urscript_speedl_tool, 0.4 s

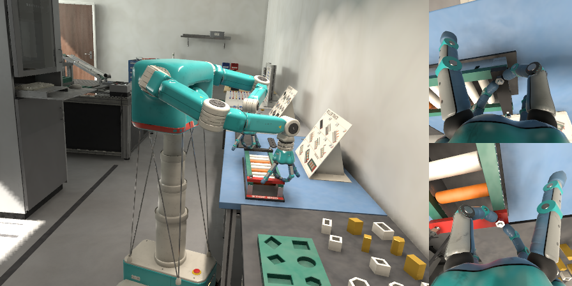R 286 483 1232, 0 100 0, 53 0 -85, 18, tips 0 -16 111, 90 0 114, 0 16 110, -92 0 112. L 192 484 1649, 0 100 -1, -53 1 85, 15, tips 0 15 110, 85 0 117, 0 -14 110, -81 0 120. Base. Camera 559, 2 27 96, 100 -6 0

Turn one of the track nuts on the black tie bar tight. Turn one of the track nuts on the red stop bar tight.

speedl(in_tool([-0.001, 0.000, 0.001, 0.00, 0.00, -2.03]), a=5) # right
rq_move(217) # right
set_thumb([0.000, 0.000, 0.000]) # right
set_index([0.000, 0.000, 0.000]) # right
set_middle([0.000, 0.000, 0.000]) # right
set_ring([0.000, 0.000, 0.000]) # right
speedl(in_tool([0.002, 0.000, 0.000, 0.00, -0.01, -2.03]), a=5) # left
rq_move(218) # left
set_thumb([0.000, 0.003, 0.002]) # left
set_index([0.011, 0.000, -0.009]) # left
set_middle([0.000, -0.002, 0.000]) # left
set_ring([-0.023, 0.000, -0.020]) # left
set_base([0.000, 0.000, 0.000])
